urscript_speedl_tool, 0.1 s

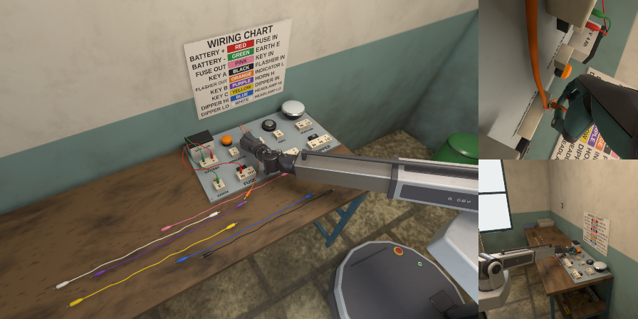R 34 782 792, 20 32 93, -98 -1 22, 0, tips 15 38 104, 20 56 103, 7 33 70, -8 29 64, -17 31 57. Base. Camera 841, -2 76 65, 100 3 0

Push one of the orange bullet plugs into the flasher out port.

speedl(in_tool([0.000, 0.000, 0.000, 0.00, 0.00, 0.00]), a=5)
rq_move(255)
set_thumb([0.000, 0.000, 0.000])
set_index([0.000, 0.000, 0.000])
set_middle([0.000, 0.000, 0.000])
set_ring([0.000, 0.000, 0.000])
set_little([0.000, 0.000, 0.000])
set_base([0.000, 0.000, 0.00])
